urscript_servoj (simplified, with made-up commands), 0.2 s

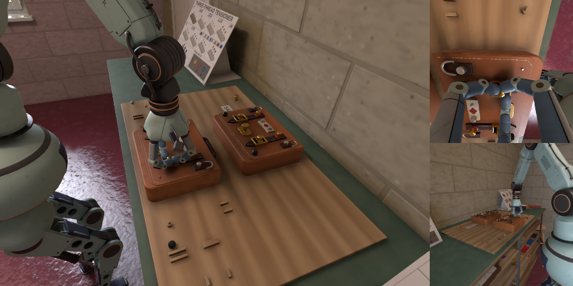R joints 55 25 113 10 38 165, 245 -370 78, -1 0 -100, -68 74 1, 10, tips 0 -12 132, 12 -1 132, -7 13 132. Torso joints 279. Base. Camera 22 -775 503, 52 57 -63, 75 -66 3
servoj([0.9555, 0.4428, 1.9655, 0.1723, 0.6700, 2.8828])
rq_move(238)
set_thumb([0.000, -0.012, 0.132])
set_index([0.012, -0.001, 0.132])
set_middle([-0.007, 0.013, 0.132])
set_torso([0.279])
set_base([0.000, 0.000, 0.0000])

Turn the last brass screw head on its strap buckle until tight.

servoj([0.9517, 0.4354, 1.9790, 0.1772, 0.6512, 2.7076])
rq_move(226)
set_thumb([0.000, -0.016, 0.132])
set_index([0.016, 0.002, 0.132])
set_middle([-0.011, 0.016, 0.132])
set_base([0.000, 0.000, 0.0001])
